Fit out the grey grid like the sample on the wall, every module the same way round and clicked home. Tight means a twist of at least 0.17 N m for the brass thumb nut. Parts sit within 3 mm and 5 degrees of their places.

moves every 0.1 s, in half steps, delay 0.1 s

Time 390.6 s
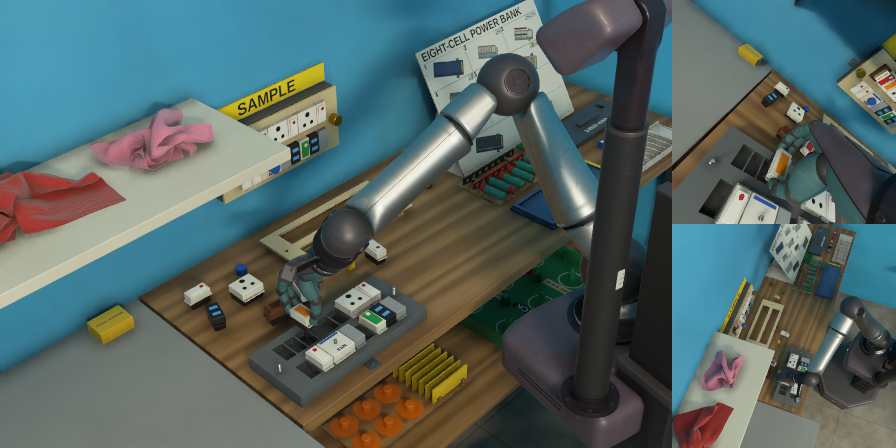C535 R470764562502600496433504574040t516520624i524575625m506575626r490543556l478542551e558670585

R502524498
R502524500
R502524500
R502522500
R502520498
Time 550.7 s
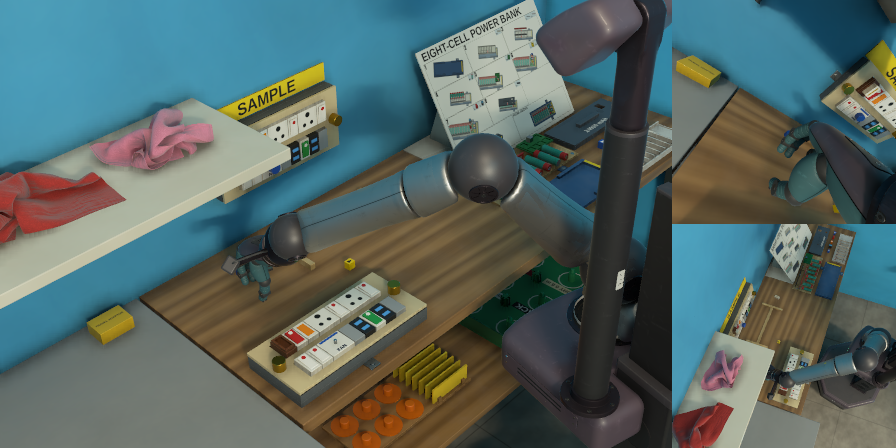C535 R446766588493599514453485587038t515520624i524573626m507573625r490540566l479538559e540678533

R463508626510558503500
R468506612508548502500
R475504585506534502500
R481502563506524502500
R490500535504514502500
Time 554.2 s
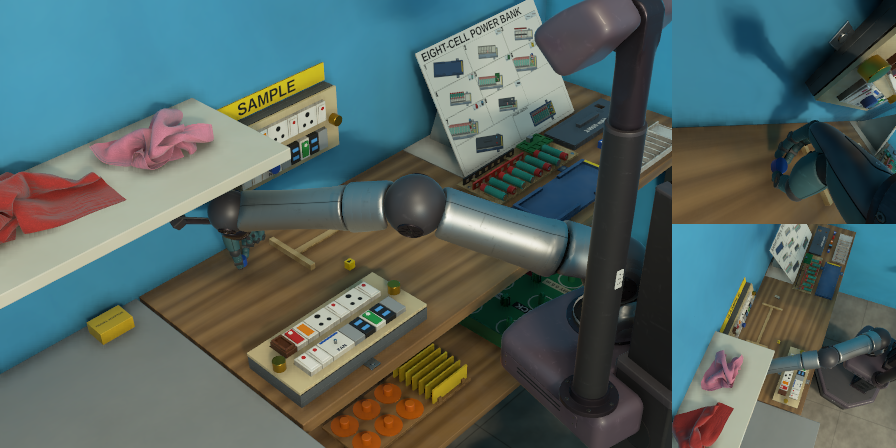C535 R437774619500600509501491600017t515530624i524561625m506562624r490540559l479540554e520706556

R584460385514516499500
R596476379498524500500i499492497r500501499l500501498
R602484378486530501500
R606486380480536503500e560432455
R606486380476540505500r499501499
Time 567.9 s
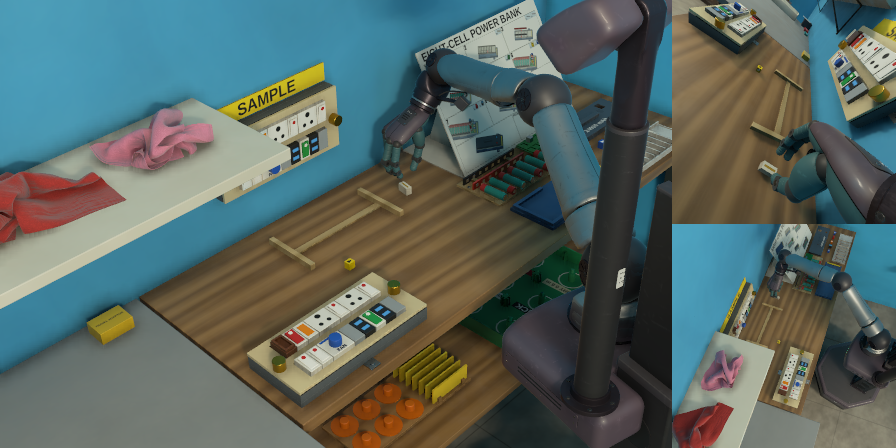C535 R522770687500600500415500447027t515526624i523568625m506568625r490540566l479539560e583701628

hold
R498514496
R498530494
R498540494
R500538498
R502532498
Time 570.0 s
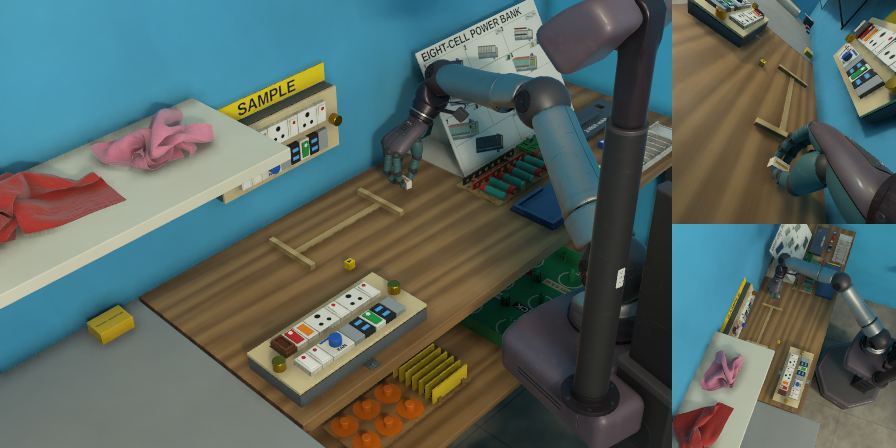C535 R522775686500600500415500447010t515534624i524558625m506558625r491540563l479539557e583703629

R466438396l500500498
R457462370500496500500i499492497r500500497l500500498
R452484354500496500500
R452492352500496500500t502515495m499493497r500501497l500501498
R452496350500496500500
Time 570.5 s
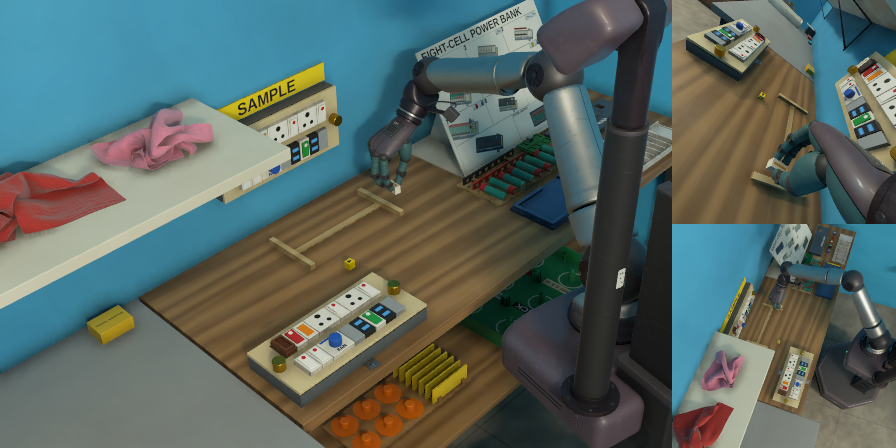C535 R513765662500600500416500445009t515533624i524557625m507558625r490540559l479540553e584682616

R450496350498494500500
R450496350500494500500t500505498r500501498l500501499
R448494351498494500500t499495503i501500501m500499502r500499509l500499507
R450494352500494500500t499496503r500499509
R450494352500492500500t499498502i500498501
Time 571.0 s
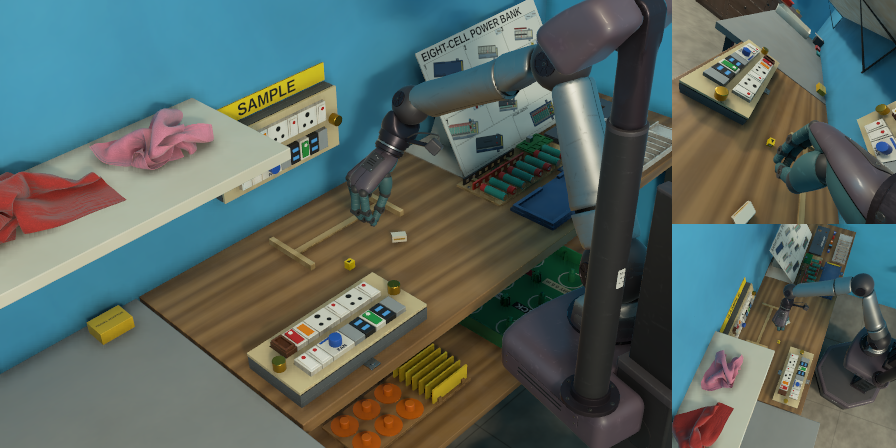C535 R502764629500600500419500442000t515541623i524553625m506552624r490540562l478540556e583670602

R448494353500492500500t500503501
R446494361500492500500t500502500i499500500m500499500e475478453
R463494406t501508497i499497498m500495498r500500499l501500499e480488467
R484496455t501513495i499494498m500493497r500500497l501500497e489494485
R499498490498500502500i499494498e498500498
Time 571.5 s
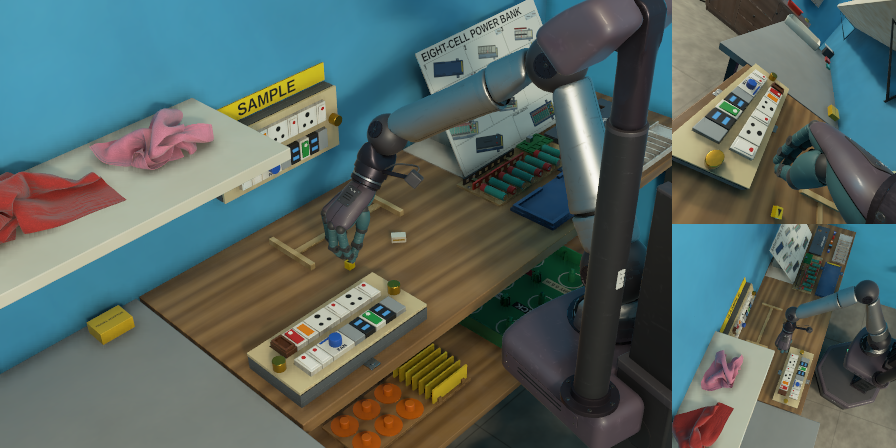C535 R492763601501600501422501437000t515542624i523552625m506551625r490540566l479539559e579664591

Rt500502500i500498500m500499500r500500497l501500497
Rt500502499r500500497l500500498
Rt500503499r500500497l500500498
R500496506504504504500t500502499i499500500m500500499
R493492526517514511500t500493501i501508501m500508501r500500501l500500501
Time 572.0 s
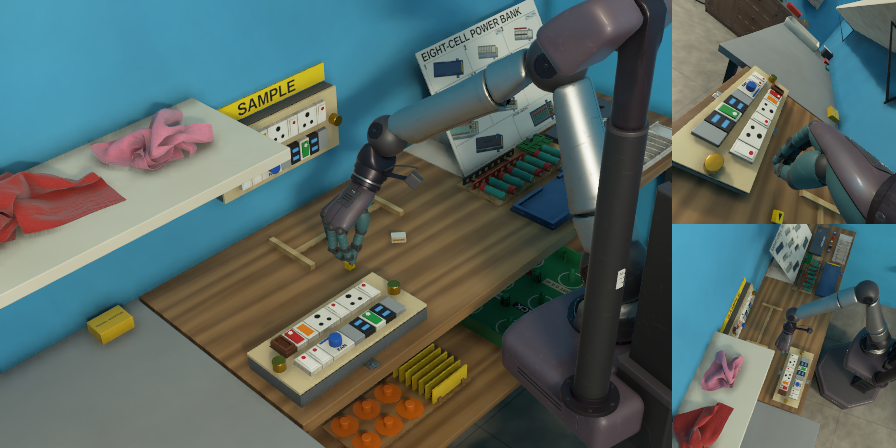C535 R491763600500600500422500438000t515542624i524551625m506550625r490540560l479540555e578664590

R495490552531526522500t500482501i502519501m501520501r500501504l500499503
R510492580550538529500t500477500i501523500m500524500r500500504l501498503
R535498592558544533500i499517499r500501503l501499503
R555506587556542527500r500500502l500500502
R568514576549536521500
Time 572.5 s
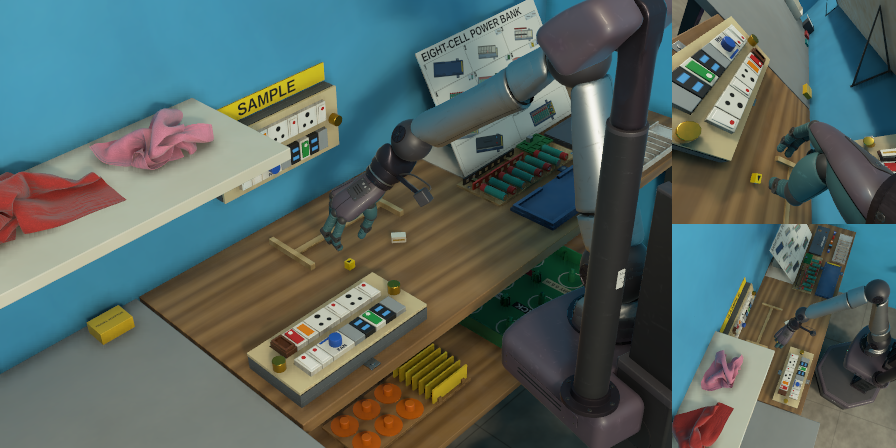C535 R491762613487596526411500455038t515521624i525574626m507574625r490540564l479538558e585659585

R576520572549534515500l500501501
R586524575553538511500
R588522575557538511500e581548588
R576518566555536509500e550550581
R557518549544530508500e518548571
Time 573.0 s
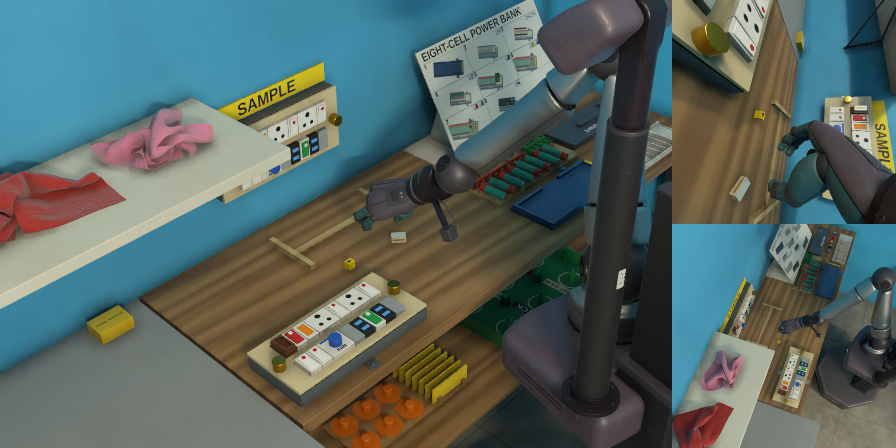C535 R508766632489576564402501482044t515518624i524576625m507576625r491540566l479539559e603663595

R536526530530522504500
R521528517518512501500
R510520507
R504508502504502500500
hold
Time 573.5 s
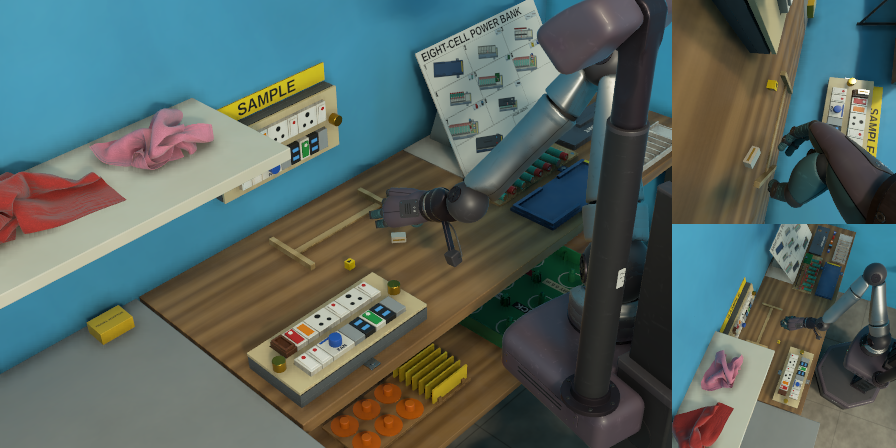C535 R516770640497559580400500497044t515518624i524576625m507576625r491540566l479539559e604671607

hold
hold
R500510500500498500500
R500522502500496500500
R500534502
R500538500
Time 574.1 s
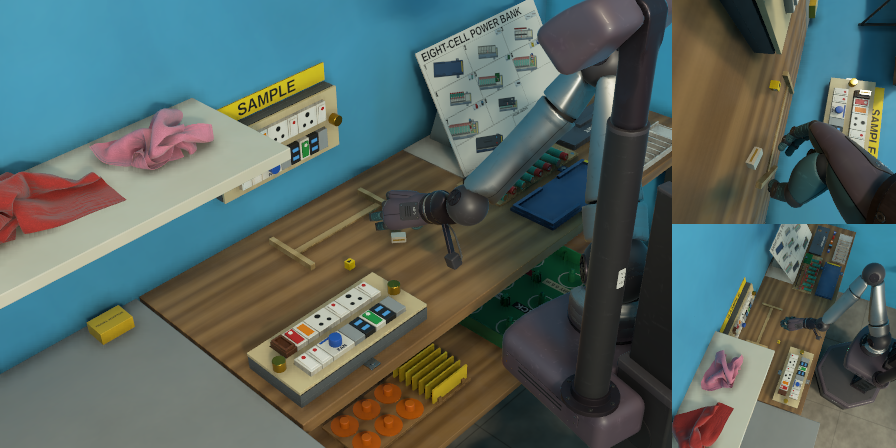C535 R516772640497559581400500496044t515518624i524576625m507576625r491540566l479539559e603673609

R500536498e494538536
R502530498t500501500
R502522498t500505500i500498500m500497500l500500499
R502512500t499500500i500499500m500499500l500500501
Rt500505500i500497500m500497500l500500499
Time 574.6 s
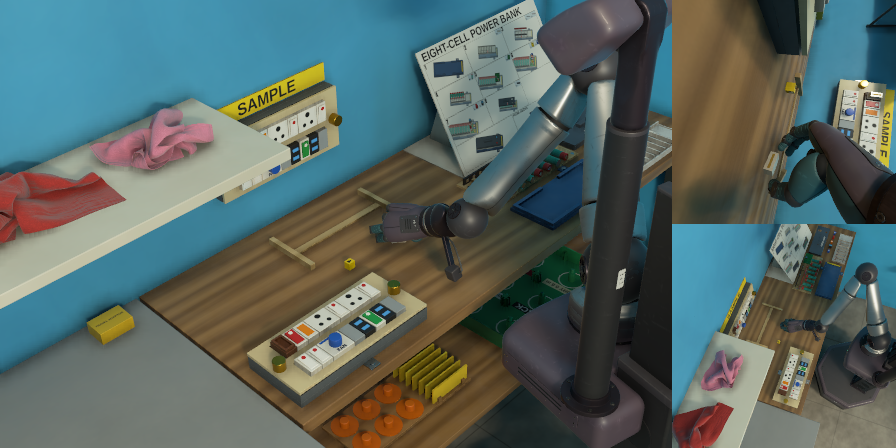C535 R516780641496559581400500496042t515519624i524576625m507575625r491540566l479539559e602681616

R502500500t500499500i500499500m500499500l500500501
Rm499500500
Rt500510500i500489500m500489500
Ri500488500m500488500
Rt500511500i500489500m500489500
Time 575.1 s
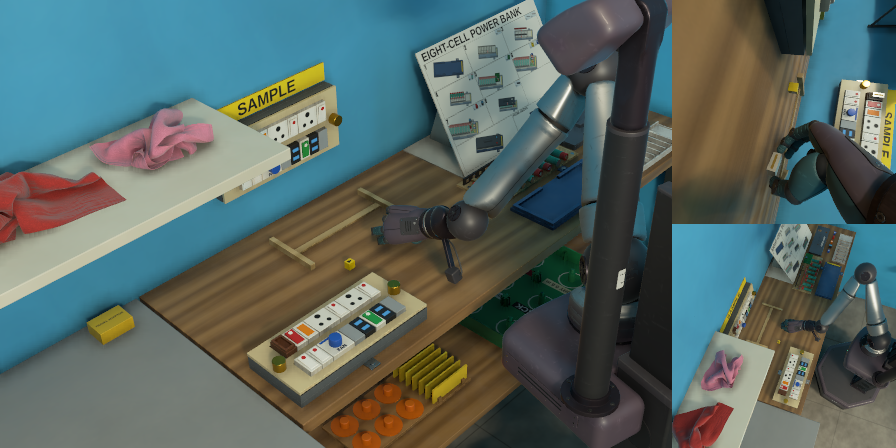C535 R516781641496559581400500495028t515525624i524568626m506568626r490540566l479539560e602681617

Rt501501499i499499499m500502499l500500499
Rt502507497i499497498m500502498r500500498l500500497
Rt502513496i499494497m500499498r500500497l501500497
Rt501512497
Rt501511497i499491498m500496499r499500497l501501497
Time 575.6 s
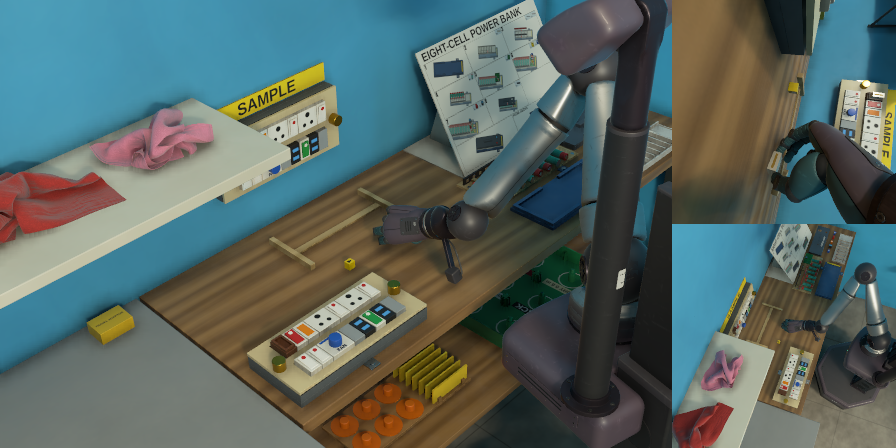C535 R516781641496559581400500495022t515528624i524568625m506563623r491540563l479539557e602681617

Ri498490498
Rt503510498i498489498r500500497l500500498
Rt503510498m500499500r500501497l500500498
hold
R502484498500498502500t503512497i499489497m500499500r500501497l500501498
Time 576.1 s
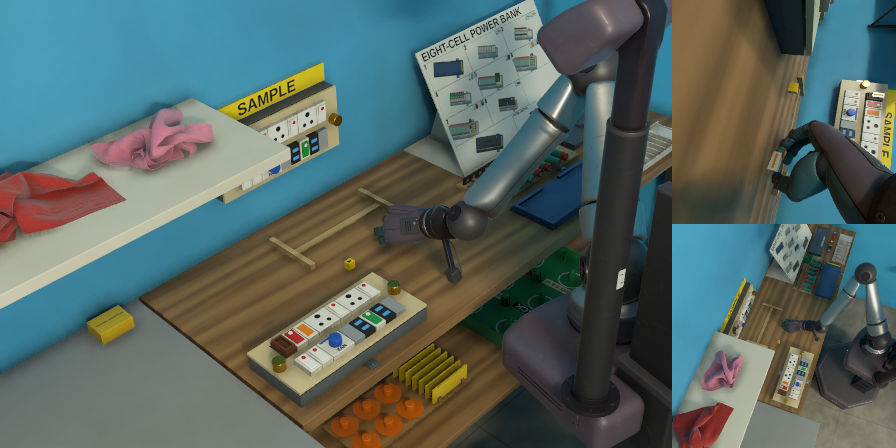C535 R516781641496559581400500495020t514529624i524568626m506560623r490541559l479540554e602681617

R502458500500496504500
R504432502489494511500e553452449
R508416506469494520500i498488497m500499500r500501499l500501499e589450435
R513426511445506525500e589454433
R513450517423524526500e546452429
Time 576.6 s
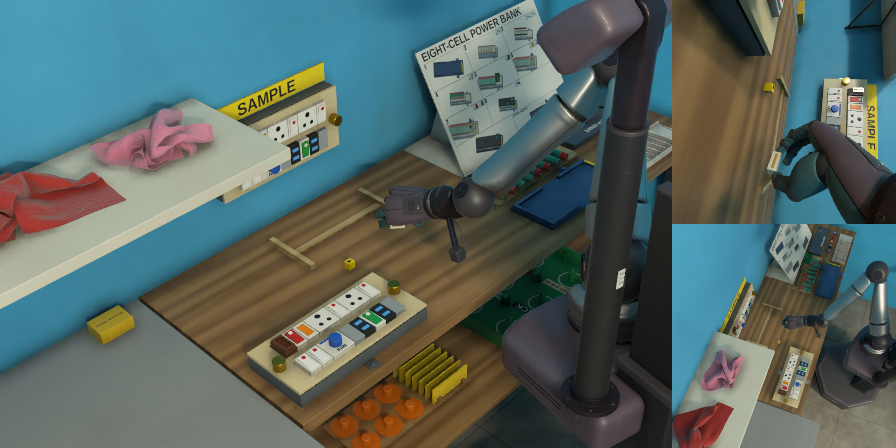C535 R516771641491564576400494493020t514529624i524568626m506559623r490542557l478541552e610674610

R511474519411540525500e498450434
R509490518405548525500
R511494515405552529500
R513496513406552531500
R515500509406550533500
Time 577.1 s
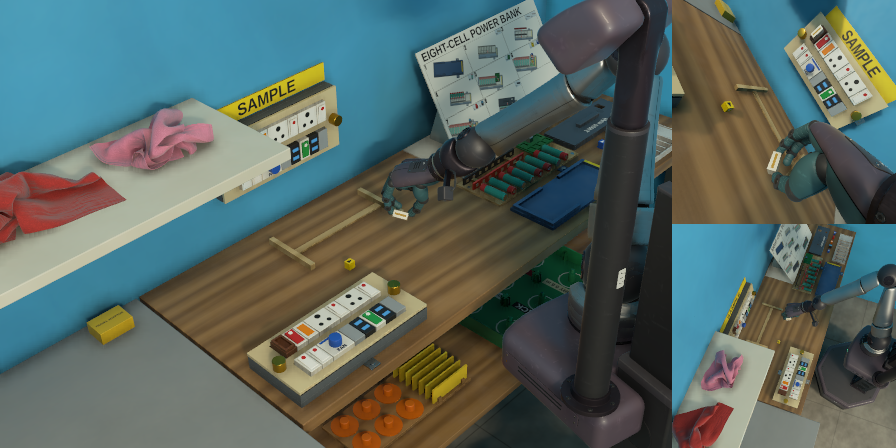C535 R518767643487597519408481535019t514529624i524568626m506558623r490542556l478542551e611664596

R518506501406546531500
R512522501415538527500
R499540512437526519500
R489554517461514512500
R491558513
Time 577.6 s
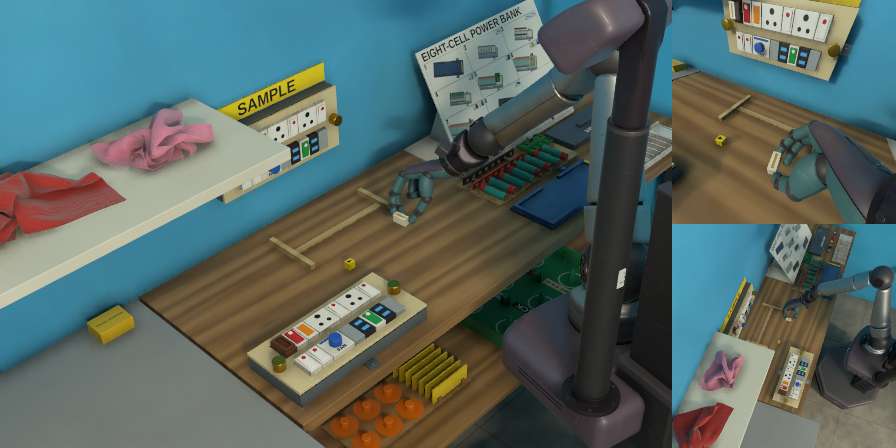C535 R519771643466587466426498568019t514529624i524568626m506558623r490542556l478542551e603665598

R496550502
R500536500
R500524498
R502518500
R502512500
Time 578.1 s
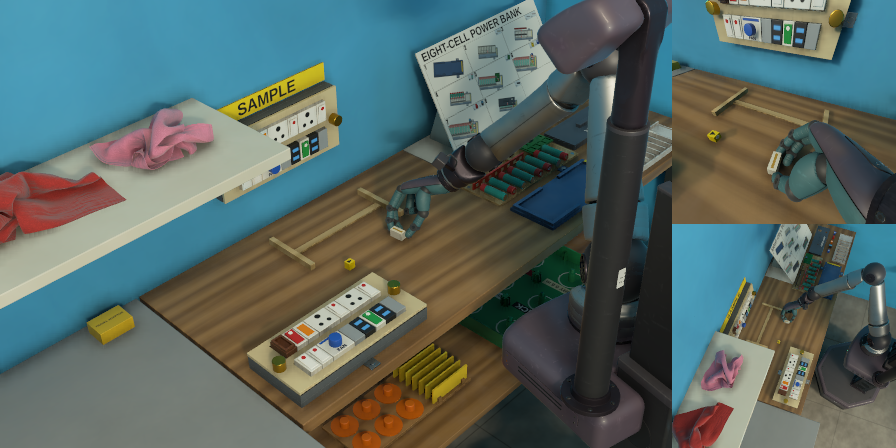C535 R518780644464585462427500569019t514529624i524568626m506558623r490542556l478542551e604673609

hold
hold
hold
R502498498t502506499i499494499
R502498496500500502500t500501500i500499500
Rt500498500i500502500m500502500
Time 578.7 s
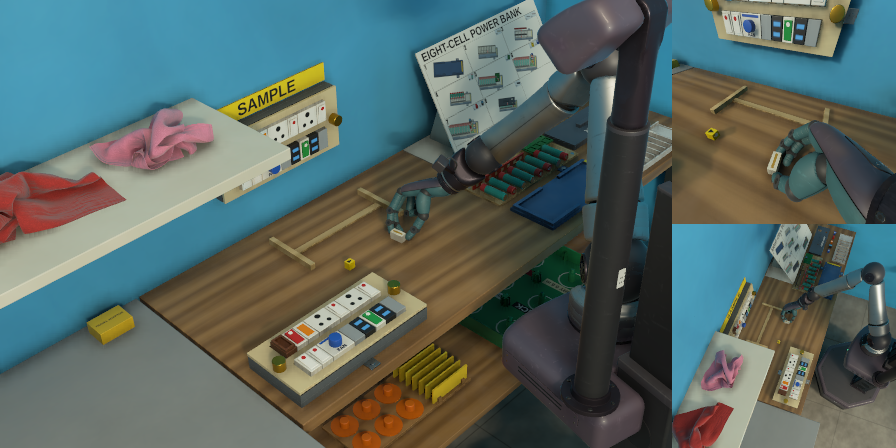C535 R518782644464585462427500569020t514528624i524568626m506558623r490542556l478542551e605674610

Rt500496500i500504500m500505500
Rt500490500i500510499m500514501r500499502l500499501
Ri500507499m500514502r500499504l500498504
Rt501494500i500503499m500511502l500499503
Rm500509502r500499506l501498503
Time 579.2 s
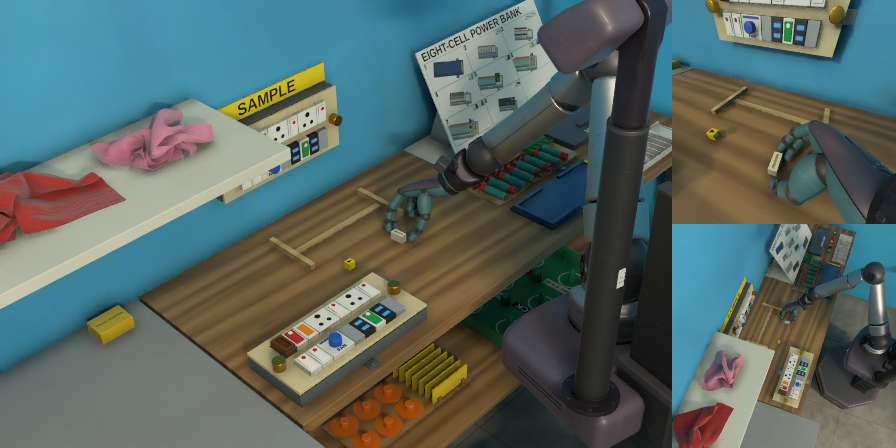C535 R518781644463585462427499569039t514520624i524577625m506569623r490541558l478540553e606674610

Ri500499500m500508502l501498503
Rm500507502r500499504
R500500500m500506502
R500494500r500500502l500500501
R500470500
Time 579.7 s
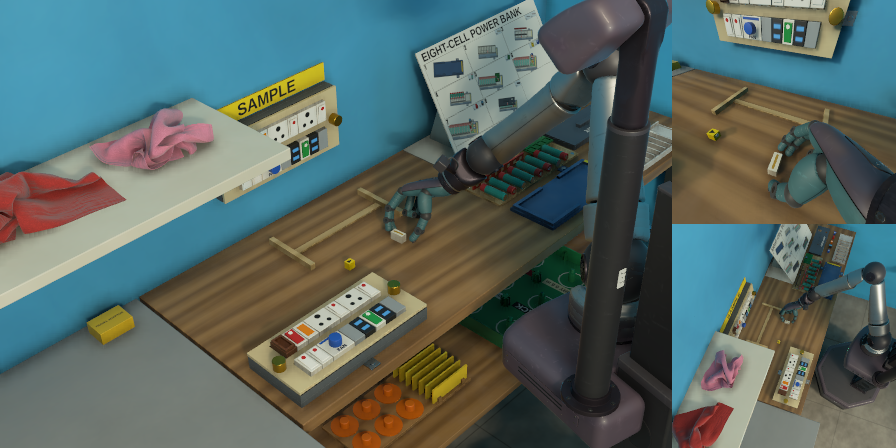C535 R518781644463585462427499569044t515517624i524576625m507577625r491540565l479538557e606674610

R500444498502494498500t500505500i500496500m500497500l500501502
R496426496510470493500m500489499
R492428494517440487500i500496500m500494499
R490448495527414485500t500504500i500496500m500494499
R492468492533400484500i500496500m500496500
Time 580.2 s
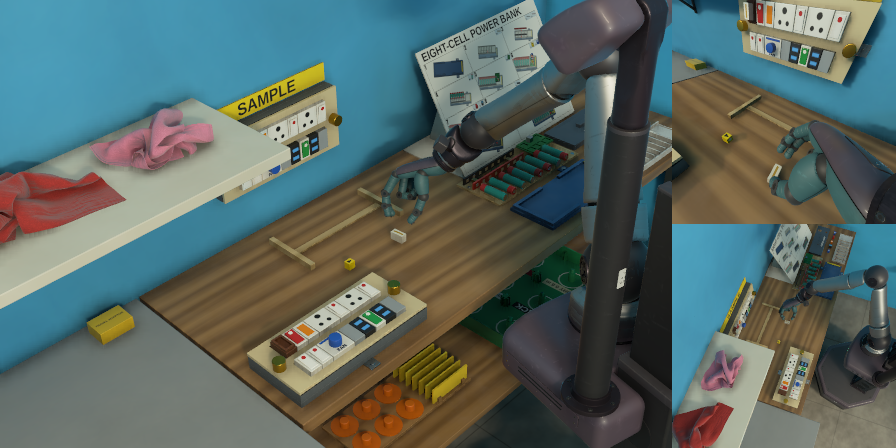C535 R517770644472588461417498556035t515522624i524572625m507572625r490540566l479539559e600668602

R493480490538392490500t500503500
R493484488538390496500t500503500m500499500r500500499e467526528
R493484488538390504500t500501500r499500500
R495486488537394510500t500504499i500498500m500497499r500500499
R497490490533402514500t500499500i500501500m499500500r500500501
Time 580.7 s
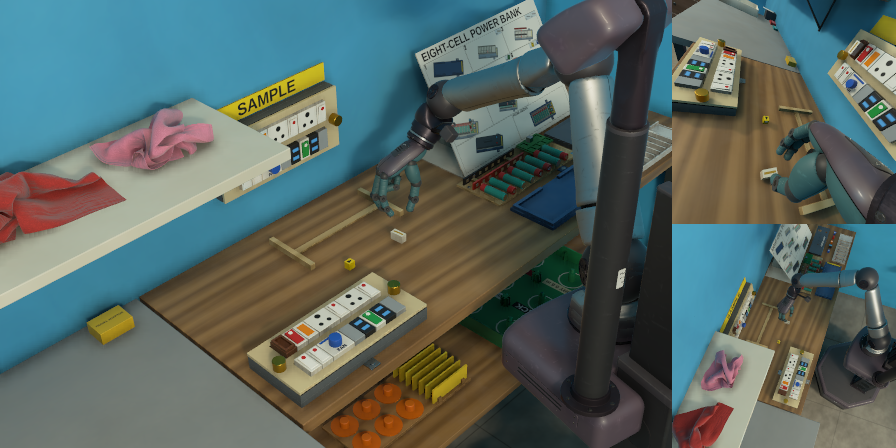C535 R516765642505598483405499470027t515526624i524568625m507568625r490540566l478539560e593671607

R500500492527414517500t500504500i500499500m500498500r500500499l500500499
R500520494517440513500t500499501i500500501m500501501r499500500l501500500
R500538496508468508500r500501500
R502532498m500501500r500500501
R502518498
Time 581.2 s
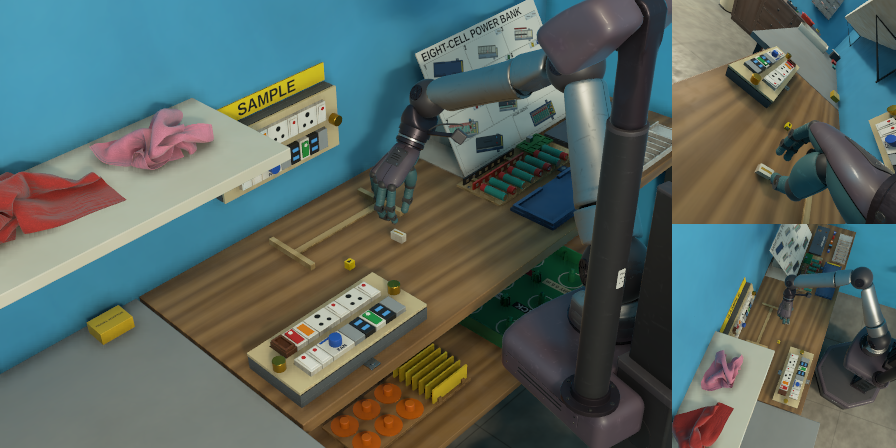C535 R516769642500600500431500428026t515527625i524568626m506567626r490540566l479539559e591677612

R502504498500500500500
Ri500500499
hold
R502500500
R502516500500498500500
R500534500500496500500
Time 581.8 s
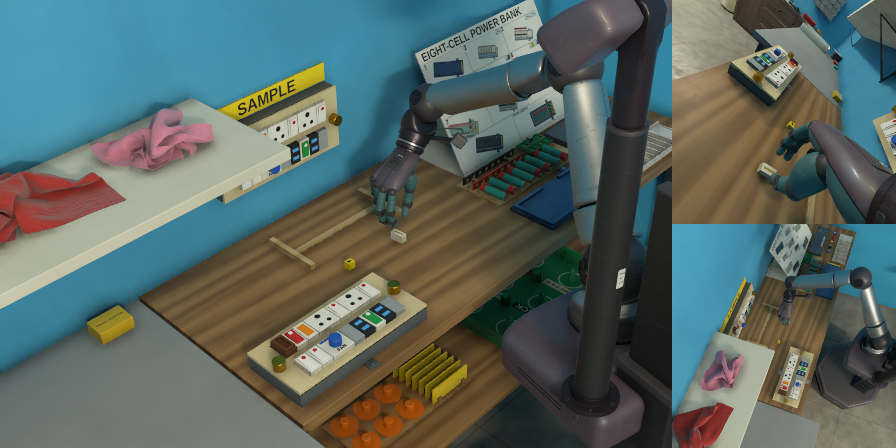C535 R516770642500600500431500428026t515526625i524567625m506568625r490540566l479539560e591678613

R500542500
R500538500
R502530498
R502522498t500502499i500501500
R502516498t500506499i500499500m500498500r500500499
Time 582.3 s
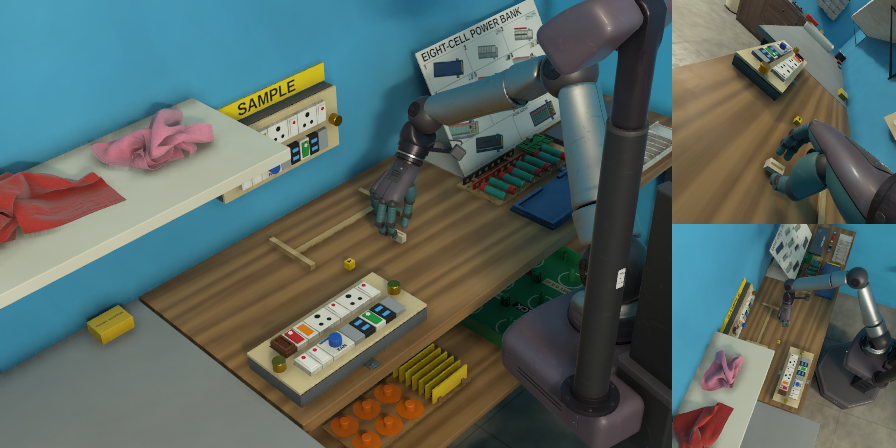C535 R516777642500600500432500426026t515526625i524567625m506568625r490540566l479539560e590681616

Rt500505500i500496500m500495500
R502506500
Rt500503500i500496500m500495500
Rt499504500i500496500m500495500
Ri500496500m500495500
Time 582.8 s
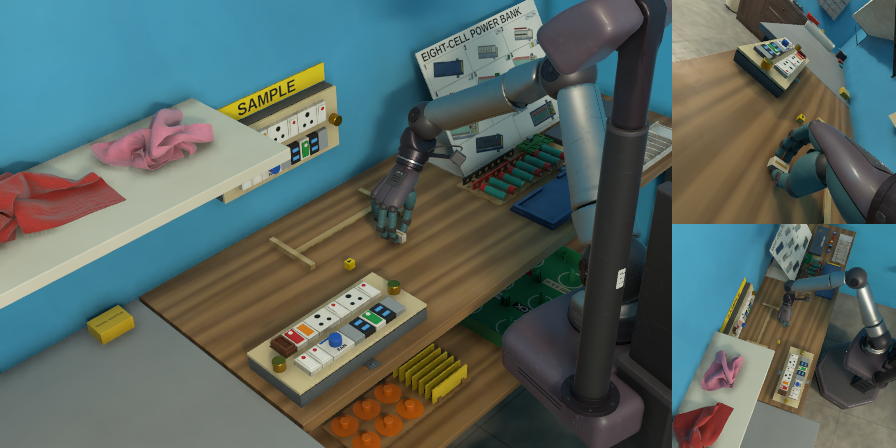C535 R516780642500600500432500426016t516532624i524564625m506562625r490540566l479539560e590683617

Rt500504500i500496500m500495500
Rt500499500i500495500m500500499
R502500498t500505499i499499500m500498499
R502496498t501511497i499498499m500495498r500501498l500501498
R502472498t501516495i499496498m499493497r500500497l500500497
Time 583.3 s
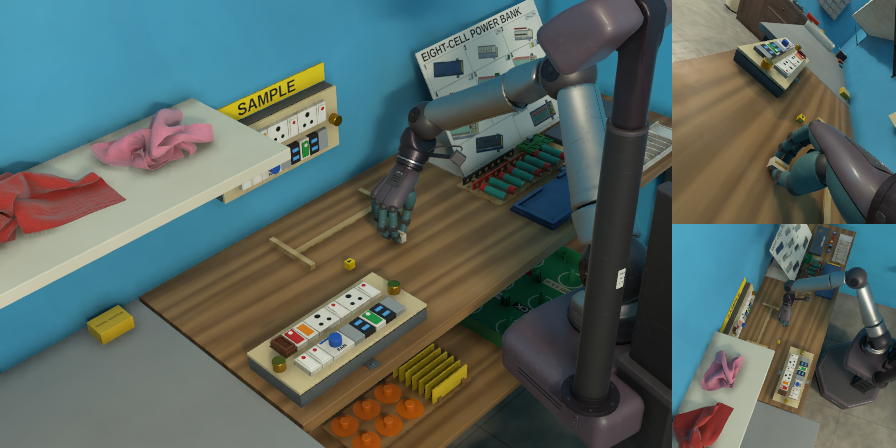C535 R516780642500600500432500426012t515533625i524559626m506560625r490540566l479539560e590683617

R498444494i499494498m499492497r500500497
R483422473t501515495i499493497m499491496r500500497l501500498
R465418444r500500497l501501498
R443438409i499493498r500500497l501501498
R430464386m500492497r500500497l500500498
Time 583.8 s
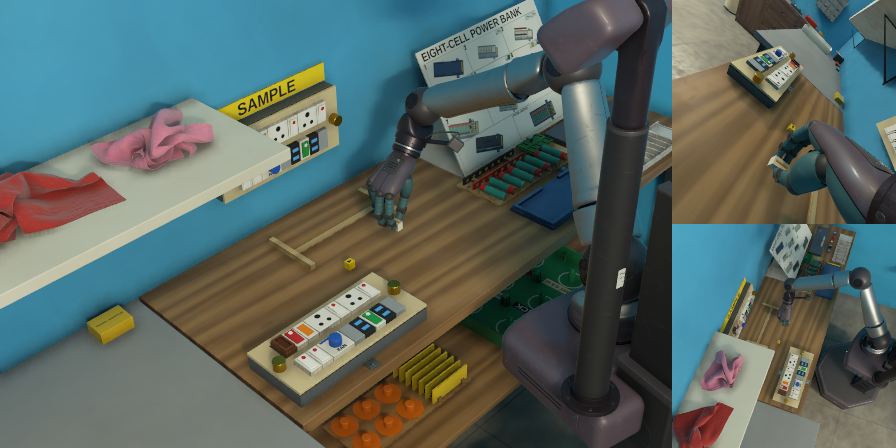C535 R513769638500600500432500427009t515535624i524560625m506559625r490540561l479540556e590677612

R423486372500502498500
R423494366r500501497l500500498
R430494362500502500500e461474454
R438494357500502502500e465474452
R446494355500504502500r499501499l500501499e467474450
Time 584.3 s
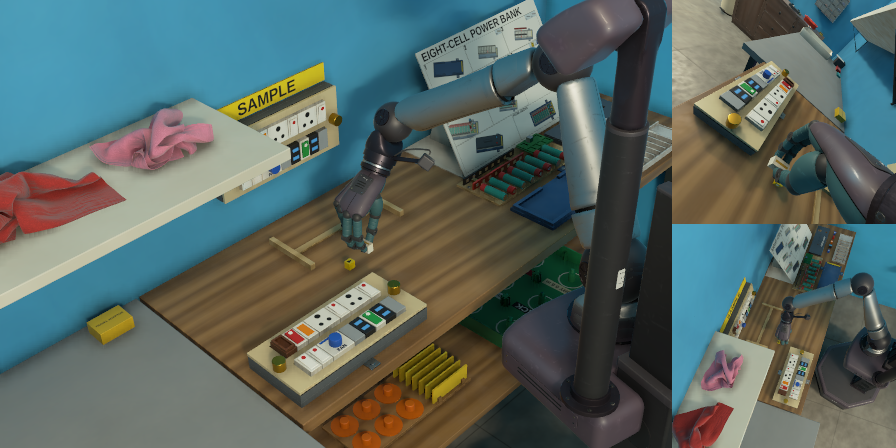C535 R497765611501600500432501427009t515535624i524560625m506559626r490541557l479540552e583670602

R448494355
R440494359500504500500
R431494364500504500500r500502499l500501499
R415494372500506500500
R407496381
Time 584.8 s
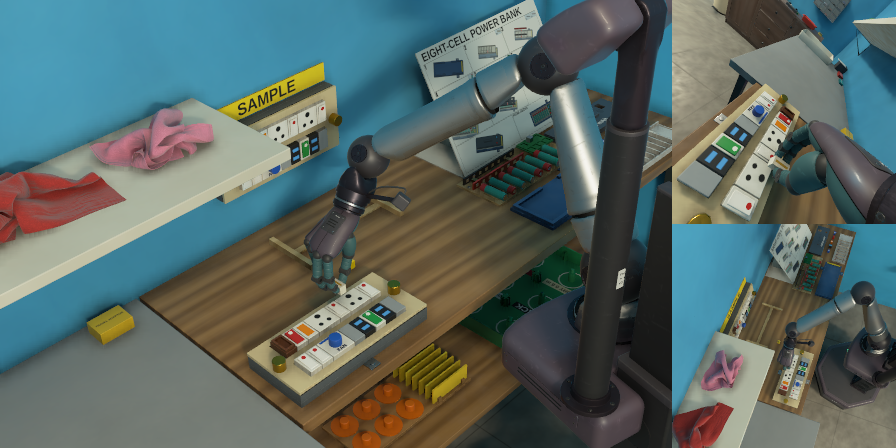C535 R483764579501600500430501429009t515535624i524560625m506559626r490542556l478541551e574666591

R408496395498504502500
R419498410
R436502429500504502500
R453506448
R474506469
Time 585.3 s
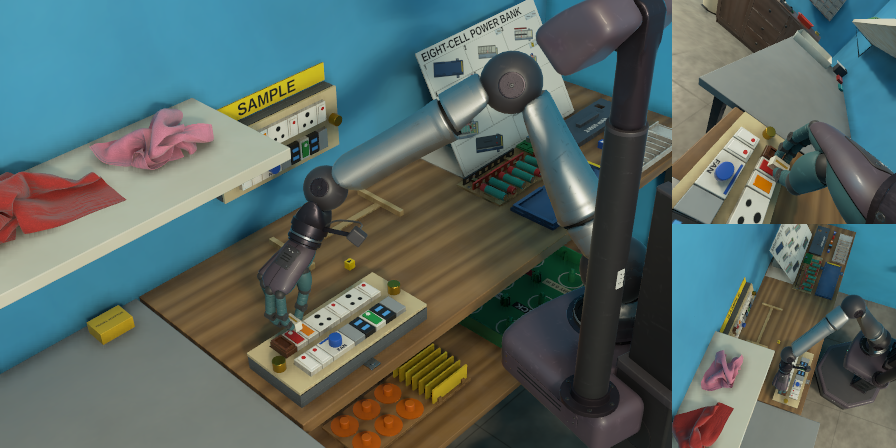C535 R464764556501600500428501431009t515535624i524560625m506559626r490543556l478542551e559669584

hold
hold
hold
R502498500
hold
R504500502498496506500
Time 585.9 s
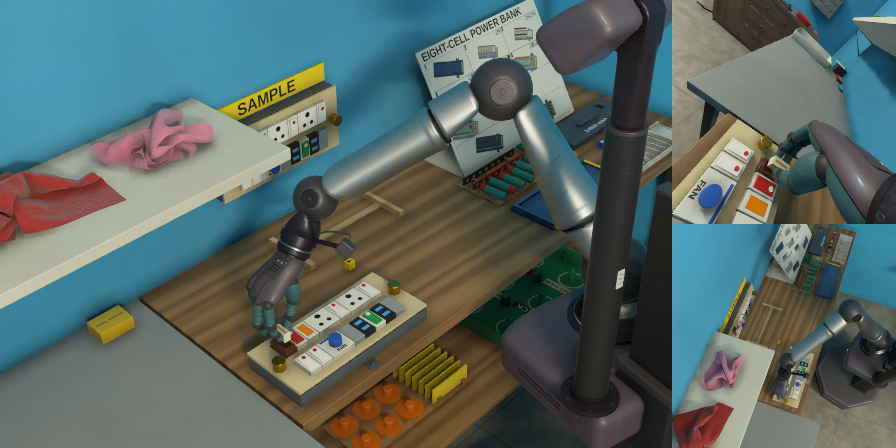C535 R461765553501600500427501432009t515535624i524560625m506559626r490543556l478542551e555670582

R504502504497494510500
R504506506498494508500
R504508502
R504510498500498502500
R504510498
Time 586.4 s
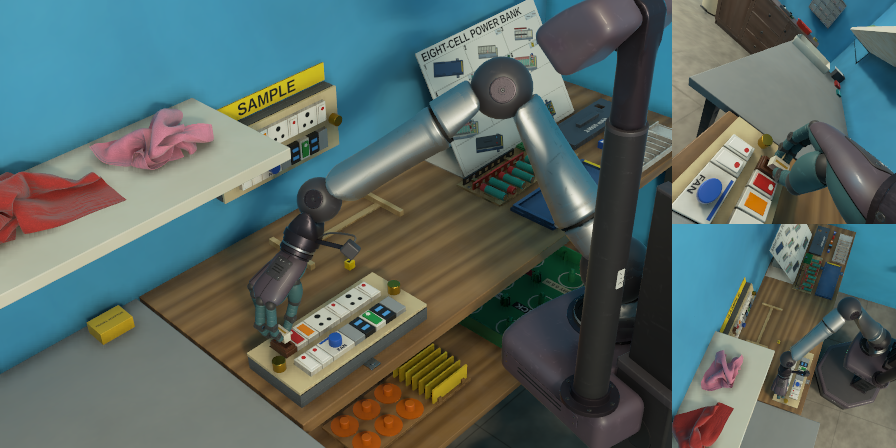C535 R461766553496600499429497429009t515535624i524560625m506559626r490543556l478542551e556671585

R502508500
R502508500
hold
hold
hold
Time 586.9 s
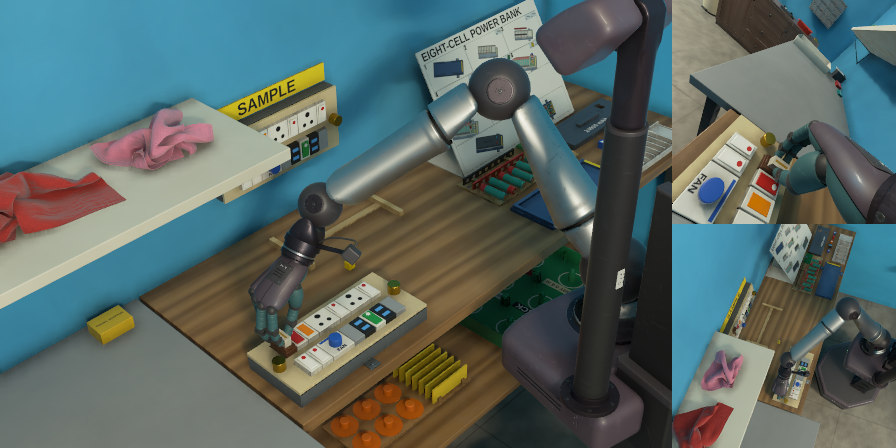C535 R461768553496600499430496429009t515535624i524560625m506559626r490543556l478542551e555672586

Rt500516494i499492497m499490495
R502500500t500513496i499494498m499492497
Rt500504499i500498499m500497499
Rt500499500i500502500m500501500
Rt500497500i500504500m500503500
Rt500496500i500505500m500505500
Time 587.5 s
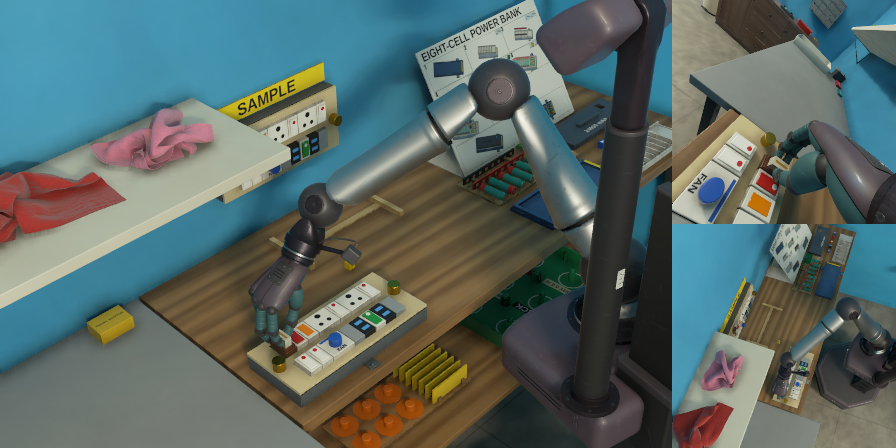C535 R461768553496600499430496429011t515534625i524560625m506559626r490543556l478542551e555673586

Rt500495499i500504500m500505499r500498504l500498504
Ri500501500r500499503l500499503
Rt500499500m500501500r500498506l501498506
Rr500499504l501500503
R504490500r500500504l500500503
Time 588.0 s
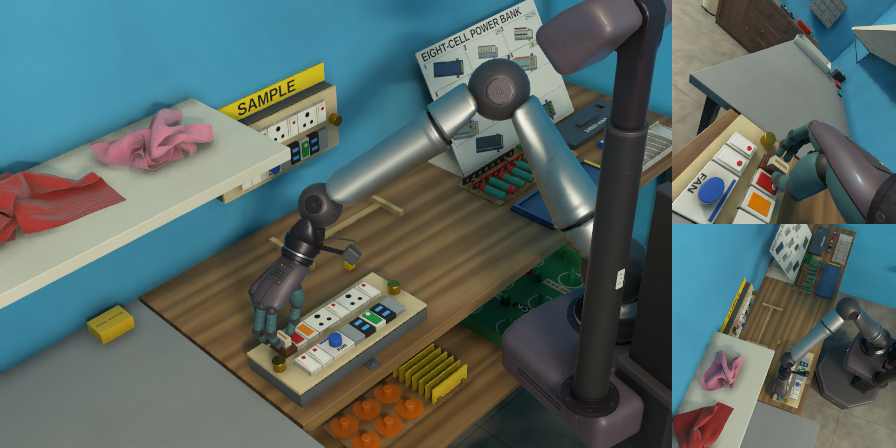C535 R461768553496600499429496429022t515528624i524565625m506565625r490541560l478540555e555673586

R504480500r500500502l500500502
R508476504500502498500r500500502
R513478509500504496500r500500502
R517486513502506494500r500500502l501500501
R517494515502506494500r500499501
